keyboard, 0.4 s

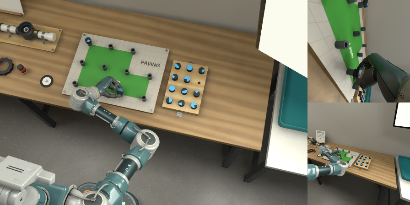R -247 1429 567, 69 72 -7, 10 0 99, 14, tips 15 27 124, 15 66 125, 7 45 63, -10 43 56, -22 42 51. Base. Camera 1489, -6 94 33, 100 6 0

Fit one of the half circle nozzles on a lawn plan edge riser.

> r4 z6 thumb 0 -3 0 index 0 4 0
